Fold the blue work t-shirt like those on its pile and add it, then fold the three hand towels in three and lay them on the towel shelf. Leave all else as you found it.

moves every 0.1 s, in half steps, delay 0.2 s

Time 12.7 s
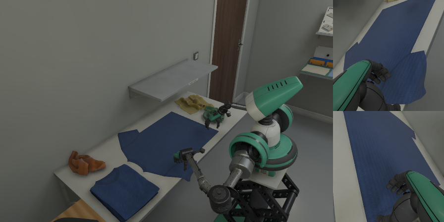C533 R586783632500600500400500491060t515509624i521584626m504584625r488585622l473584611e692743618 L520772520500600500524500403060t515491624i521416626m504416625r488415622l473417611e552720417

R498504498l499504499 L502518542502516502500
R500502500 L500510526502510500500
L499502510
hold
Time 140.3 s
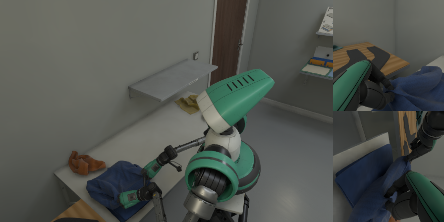C533 R466764488448575542447511416000t509543622i517555624m506545563r490543556l478542551e568730540 L434764450449575543582527551000t511465624i517449625m507455563r490457556l478459551e501724361

R524530480 L524530480
R524528482 L524528480
R523524484 L520524482
R521520484 L519520484e505496488
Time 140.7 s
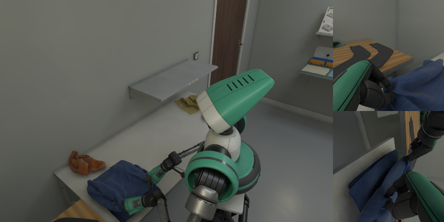C533 R471770484449574543447512416000t509543622i517555624m506545563r490543556l478542551e572732537 L439770446449574543582528551000t511465624i517449625m507455563r490457556l478459551e504724358

R517518486 L517518486
R515516487 L515516487
R509508493 L509510491
hold
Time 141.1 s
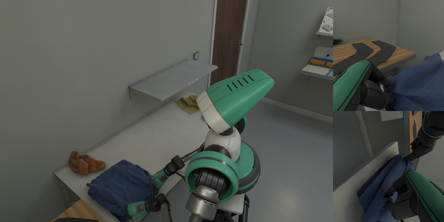C533 R475775481449574543447512416000t509543622i517555624m506545563r490543556l478542551e576734535 L443775443448574543582528550000t511465624i517450625m507455563r490457556l478459551e506724355

R500500500
R500500500
hold
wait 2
L500498498
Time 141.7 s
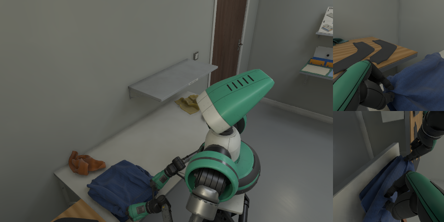C533 R476775480449574543447512416000t509543622i517555624m506545563r490543556l478542551e576734534 L444776442449574543582528551000t511465624i517450625m507455563r490457556l478459551e507723355

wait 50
R502506498 L502506498
R506512495 L504512498
R508518495 L506518495
R508520495 L507518493
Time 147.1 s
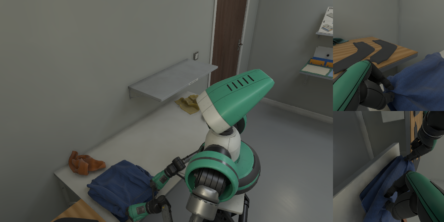C533 R476776480449574543447512416000t509543622i517555624m506545563r490543556l478542551e576734534 L444776442448574543582528551000t511465624i517450625m507455563r490457556l478459551e507723355

R508518495 L507518493
R506516495 L506516495
R504512498 L504512498
L504510498500500498500
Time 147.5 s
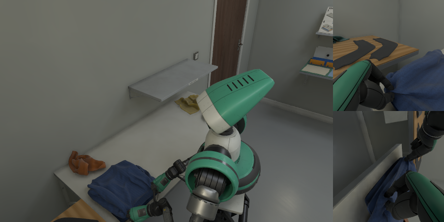C533 R477780479449574543447512416000t508543622i517555624m506545563r490543556l478542551e578735533 L445779441448574543582528551000t511465624i517450625m507455563r490457556l478459551e508724355

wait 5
Rt509518493i503480491 Li505525487
Rt508508497i501489495m500500502r500499502l500499501 L502510498t505484494i502514494m500500502r500501502l500500501
R504508500t507489502i499508500m500499507r500498506l501499503 L502510496t504503499i499491500m500501506r500501504l500501503
Rt507476503i498521501m500500507r500499506l501498507 Lt504517500i499476500m500503509r500503507l501502507
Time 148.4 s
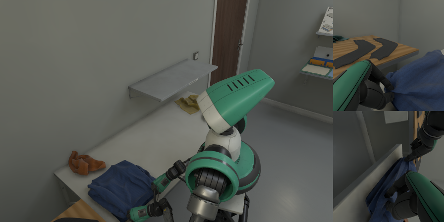C533 R477780479448574543447511416000t508543622i517554624m506545563r490543556l478542551e578735533 L445780441448574543582528551000t511464624i517449625m507455563r490457556l478459551e509724355

R502506500t507475503i498524502m500499509r500498508l501499505 Lt503521501i499474500m500501509r500502508l501502506
Rt504478501i499525502 Lt500523501i499476499
Rt503485499i500522501l500500502 Lt499520500i499485498r500500502l500500502
Ri501521501 Lt499516499i500490498r500500501
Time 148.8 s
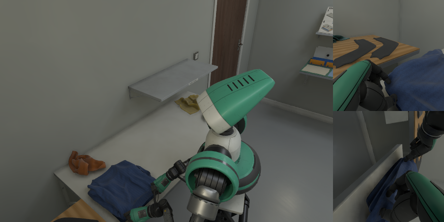C533 R478780479448574543447512416023t515518625i515568624m506543573r490540565l479540557e578735533 L446780440448574543582528551022t516477624i515424625m507457573r490460565l479461558e509724354

Rt499501500i501518501l500500502 Lt499513500i500495499r500500501l500500501
Rt498506501i501517501 Lt499503501i500499501
Rt499509500i501500501 Lt500487500i501514501m500500498r500500499l501500499
Rt500515498i502487499m500500497r500501498l500500499 Lt501475497i502525499m500500497r500500497l501500497
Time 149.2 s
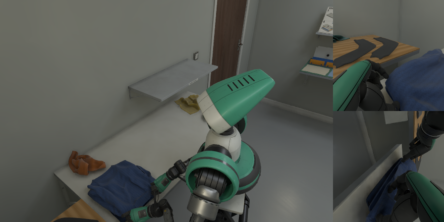C533 R478780479448574543447511416033t516511624i514576624m506543574r490540566l479540559e579735533 L446780440449574543582527551037t516487623i515415623m507457574r490460566l478461559e509724354

Rt501522496i503477496r500500497l501500497 Lt501472494i502527496m500500497
R500508502t501515498i503481497m500500497 Lt501478495i502519496m500500497r500500497l501500497
Rt500506499i502489498m500500497r500500497l501501498 L498498500t500491499i500507499m500500497r500500497
Rt500499501i501497501m500500497r500500497l500500498 Lt499500502i499499501m500500497l500500498
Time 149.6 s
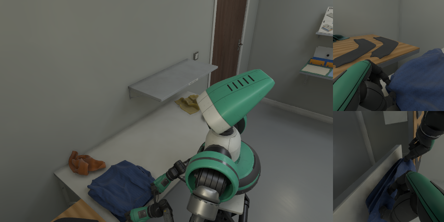C533 R477780478448574542447511416009t516530622i515565623m507543571r490540564l479540557e578735533 L446781440449574543582527551000t517463620i517440622m507457571r490460563l479461557e509724354

R504506504t500498501i501499501m500500497l500500498 Lt499503502i499498501m500500497r500500497l500500498
R504506504t500497501i500499501m500500497r500500497l500500498 L500500498t499503502i499497501m500500497l500500498
Rt500499501m500501498r500501498 Lt499503501i499497501m500500497r500499498l500499498
Rt500499501m500501500r500502499 Lt500503501m500499499l500499499
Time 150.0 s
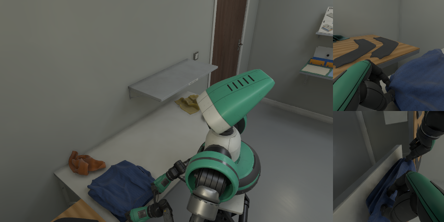C533 R478780478448574543447511416008t515530623i515563624m507543568r490540561l479540554e578735533 L446781440449574543582527551000t516462622i516440623m507456567r490460560l479461554e509724354

R504506504i500499500m500500502r500501501l500500501 L500500498t500502501i500497501m500500501r499498500l500499501
Rm500500503r500500503l500500502 Lt500502501m500500503r500499502l500500502
Rm500500503l500499503 L500500498t500502501i500498501m500500504r500500503l500500503
Rt500499500m500500503r500499503 Lr500501503
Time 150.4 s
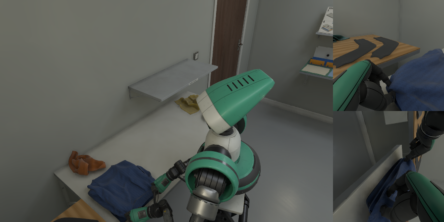C533 R478780478448574543447511416010t515529624i515564625m507544567r490541560l479540554e579735533 L446781439449574543582527551004t515465623i516437624m507456566r490459559l479460553e509724354

R504508504 Lm499500503l501501502
Rm499500502l501500501 Lr500500502l501501502
Rr500500501 Lm500500502
Ri500498500m500500502l500500501 Li500499500
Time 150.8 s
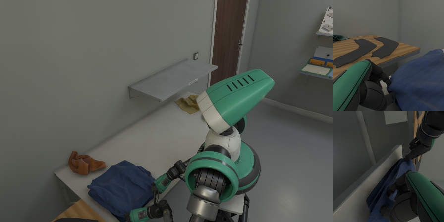C533 R478780479448574543447511416011t515528624i515565625m507543571r491540563l478539557e579735533 L445781439449574543582527551006t515467624i516435625m506456570r490459562l479460556e509724354

Lr500500501l500500501
Rl500500501 Lt500501500m500500501
R502508502 L498500500
Rr500500501 Li499500500
R504504502500500498500 L500496498
R510490497498502498500 L507484493498500498500
R515474491496504496500 L513468491496502496500
R517456486494506497500 L517454488494502497500e492474477
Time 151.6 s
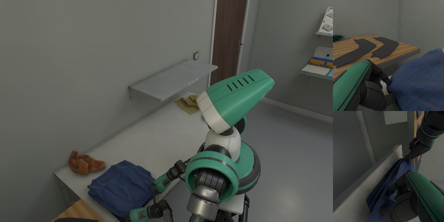C533 R478780479448574543447511416011t515528624i515565625m507543572r491540565l479539558e579735533 L445781439449574543582527551007t515467624i515434625m507456572r490459564l479461558e509723354

R517448486490506497500 L519450486492504495500t500506500i500499500m500500502r500500502l500500502
R514448495488508495500t500498500i500504500m499500502r500500501l500500501 L513448493489506493500t500512500i500493500
R508454503485512493500t500493500i500510500 L506448503487508493500t500515500i500489500l500500501
R507456515483516491500t500489500i500513500 L503448516485510491500
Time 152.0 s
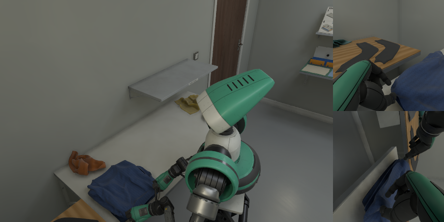C533 R482771476452578540444507418011t515528624i515563625m507543573r491540565l479539558e581734533 L449771436452578540584527547010t515470624i515433625m507457573r490459565l479461559e507717348

R509460529481518490500 L504448524483512487500
R514462543481518490500 L507448536481514488500i500499500
R519464555479518490500 L510450545479516488500
R522466566477520488500 L511450553479516488500e462516548
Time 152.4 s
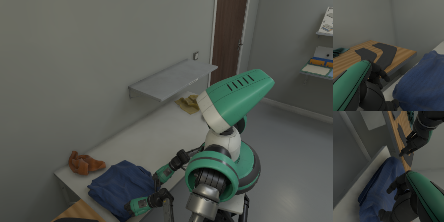C533 R484764479460585535436502423026t515519624i515575625m506543574r491540566l479539559e582733535 L450762438460585535588526540028t515483624i515423625m507456574r490459566l478461560e504716348

R522468572477520488500 L509450557479514486500e457518560
R521468576479520488500 L507450558479516486500e456516568
R519466577479520488500 L505448556479516486500
R517464575481522488500e532448541 L502448550483514487500
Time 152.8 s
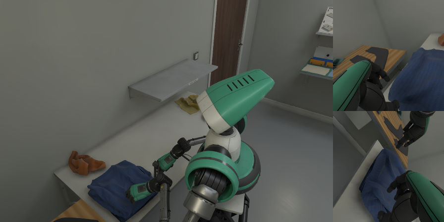C533 R489757491471592525426496433029t515517624i515577625m506543574r491540566l479539559e588726544 L453752448471592525594522526029t515483624i515423625m507456574r490459566l478461560e497719357

R515462573483522489500e527450534 L500444546485514487500
R509462574487522489500e521452530 L496446543487514489500
R505462574489522489500e515456529 L494448543487514489500
R501462576489520489500e512460523 L492448541489512489500
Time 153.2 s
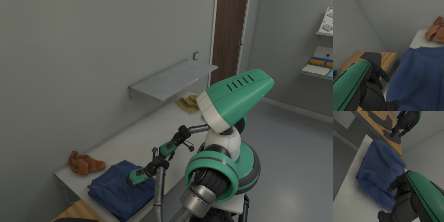C533 R493750507482597515417493445029t515517624i515577625m506543574r491540566l479539559e595715553 L454741459482597515598516513029t515483624i515423625m507456574r490459566l478461560e489720372

R499468576489520491500 L491452539491512489500
R495468575489518491500 L491452537491510491500
R494470571491516491500 L491456533491510491500
R494472567493516493500 L491462531491510493500
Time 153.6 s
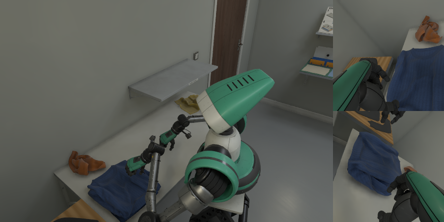C533 R494742522491599508409495459029t515517624i515577625m506543574r491540566l479539559e598707558 L453730467492599508600508503029t515484624i515423625m507456574r490459566l478461560e482717385

R495474561493514495500 L488466527493508493500
R495478553493512495500 L490470523493506495500e476468528
R496482543495510494500 L491474517496504496500e473462516
R496490526498506496500 L495484510498504498500e483474508
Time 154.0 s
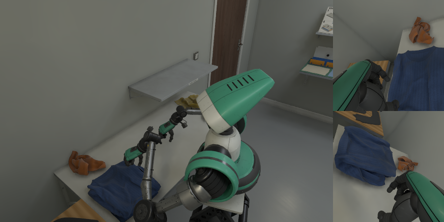C533 R493736536497600502405498470029t515517624i515577625m506543574r491540566l479539559e598703560 L451722474498600502600502496029t515484624i515423625m507456574r490459566l478461560e477713395

Le494492503
hold
hold
hold
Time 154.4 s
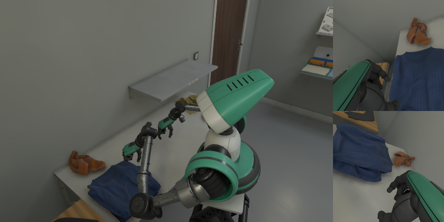C533 R492734542500600500403500474029t515517624i515577625m506543574r491540566l479539559e597702561 L450719476500600500600500493029t515483624i515423625m507456574r490459566l478461560e474708397

R497508484500506500500t500503500i500498500 L497514490500506500500t500497500i500502500
R489518467500514500500t500506500i500494500m500500499 L492528479500512500500t500496500i500503500
R484524451500520500500t500502500i500498500m501500500 L487540465500518500500t501488499i501511499m500500498r500500498l500500498
R481530441500522502500t500507499i500493499m500500499 L482544459500524500500t500497500i500503500m499500500r500501500l501500500
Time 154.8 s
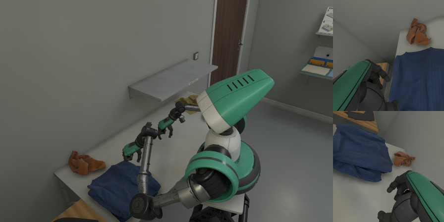C533 R492735541500600500403500475028t515517624i515577625m506543574r491540566l479539559e597702561 L450720476500600500600500491028t515483624i515424625m507456574r490459566l478461560e474708396

R480536434500526502500t500499500i500501500m500500501 L482554453500528500500t500502500i500498500
R478538428500530500500 L482558451502530500500t499505501r500500501l500500501
R477540422500532500500 L479562448502532500500m500500501
R475542418502532502500 L477566446500532498500
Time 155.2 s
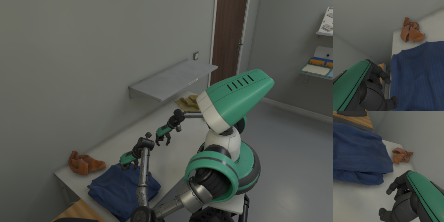C533 R489741529500600500400500491019t515523624i515571625m506543574r491540566l479539559e592708559 L447729468500600499597500476020t515477624i515429625m506457574r490460566l479461559e477711382

R475544418502534502500 L477566444500534500500e533480415
R475542418500534500500 L479566446502534500500
R475540420500532500500 L479564448502532500500
R477540426502530500500 L479562450502530500500
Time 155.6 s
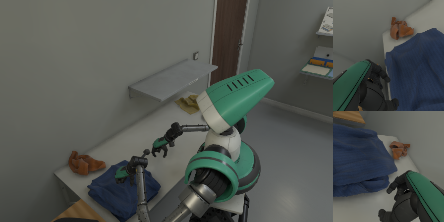C533 R483750513500600500401500514024t515520624i515574625m506543575r491540566l479539559e581724548 L442743457500600499588500453024t515480624i515425625m506457574r490460566l478461560e484710363

R478536432502528502500 L480554454502528500500
R480532437500524502500 L482550457500526500500
R483528449500520500500 L485542465500520500500
R488522461500516500500 L490532473500516500500
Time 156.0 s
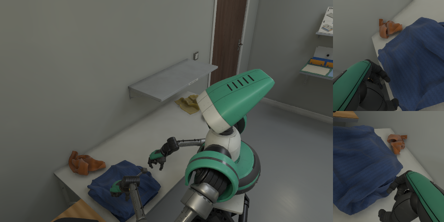C533 R478759495500600500407500538024t515520624i515574625m506543575r491540566l479539559e569736529 L437757445500600500574500433024t515480624i515425625m506457574r490460566l478461560e490704350

R494512476500510500500 L495518486
L500506496500504500500
hold
L500498500
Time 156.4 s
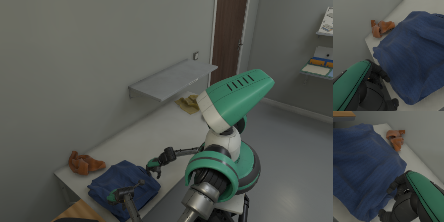C533 R476763488500600500411500547024t515520624i515574625m506543575r491540566l479539559e566738523 L435763440500600500567500426024t515480624i515425625m506457574r490460566l478461560e491703348

hold
R500502500 L500500500
R500508500 L502506502500498500500
R502514500500502500500 L502514502
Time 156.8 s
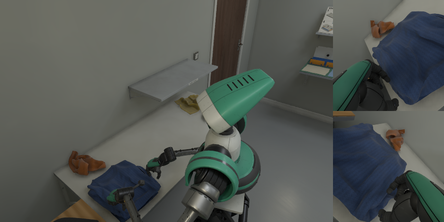C533 R476763488500600500412500547024t515520624i515574625m506543575r491540566l479539559e566738523 L436763440500600500567500426024t515480624i515425625m506457574r490460566l478461560e491703348

R502520498500504500500 L502520502500498500500
R502522496500504500500 L502524502500496500500
R502524496500504500500 L504526504500496500500
R502528496500506502500 L504528504500496500500
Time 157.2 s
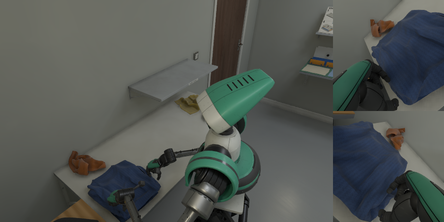C533 R476765488500600500412500548024t515520624i515574625m506543575r491540566l479539559e567739522 L436765441500600500568500426024t515480624i515425625m506457574r490460566l478461560e492704349

R502530496500506502500 L502528504500496500500
R502530496500504500500 L502530502500496500500
R502528498500504500500 L504530502500496500500
R502528498500504500500 L504528504500496500500
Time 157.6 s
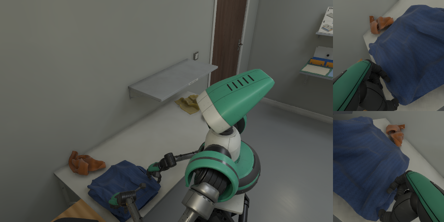C533 R476771487500600500414500551024t515520624i515574625m506543575r491540566l479539559e569739521 L436771441500600500570500429024t515480624i515425625m506457574r490460566l478461560e492707350

R502526496500504500500 L502526504500496502500
R502524496500506500500 L502524502500496502500
R502522498 L502522502500496500500
R502518498500502500500 L502518502
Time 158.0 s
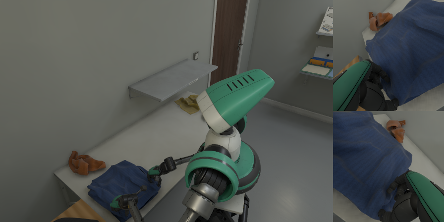C533 R476778487500600500416500554024t515520624i515574625m506543575r491540566l479539559e570740519 L437778442500600500572500431025t515480624i515425625m506457574r490460566l478461560e494711352

R502516498 L502512500
hold
R502514498500500496500i500500501 Li500500501
hold
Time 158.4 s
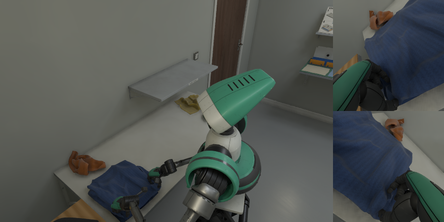C533 R476779486498600500417498556024t515520624i515574625m506543575r491540566l479539559e570740518 L437779442499600500573501432024t515480624i515426625m506457574r490460566l478461560e494712353

R502512500t500499501
hold
Li500499501
hold
